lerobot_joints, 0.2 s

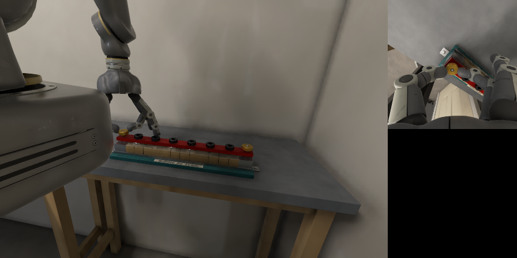R joints -17 18 9 140 -13 26 61, 368 147 74, 0 0 -100, 81 -58 0, 21, tips 0 -23 158, 30 94 177, 0 21 161, -30 94 176. Torso joints 817. Base. Camera 15 -262 268, 85 41 -33, 45 -89 5
{"j1.pos": -16.9, "j2.pos": 17.9, "j3.pos": 8.9, "j4.pos": 139.9, "j5.pos": -13.2, "j6.pos": 26.2, "j7.pos": 60.6, "grip.pos": 14, "thumb_x.pos": 0.0, "thumb_y.pos": -23.0, "thumb_z.pos": 158.2, "index_x.pos": 30.3, "index_y.pos": 94.2, "index_z.pos": 176.6, "middle_x.pos": 0.0, "middle_y.pos": 21.0, "middle_z.pos": 160.5, "ring_x.pos": -30.3, "ring_y.pos": 93.9, "ring_z.pos": 175.9, "t1.pos": 816.9, "forward.pos": 0.0, "left.pos": 0.0, "turn_left.pos": 0.0}

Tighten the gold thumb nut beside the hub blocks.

{"j1.pos": -16.5, "j2.pos": 18.0, "j3.pos": 9.4, "j4.pos": 139.8, "j5.pos": -13.6, "j6.pos": 26.3, "j7.pos": 58.9, "grip.pos": 4, "thumb_x.pos": 0.0, "thumb_y.pos": -21.0, "thumb_z.pos": 157.2, "index_x.pos": 30.3, "index_y.pos": 94.7, "index_z.pos": 176.3, "middle_x.pos": 0.0, "middle_y.pos": 16.5, "middle_z.pos": 159.0, "ring_x.pos": -30.3, "ring_y.pos": 94.0, "ring_z.pos": 175.8, "t1.pos": 816.9, "forward.pos": 0.0, "left.pos": 0.0, "turn_left.pos": 0.0}
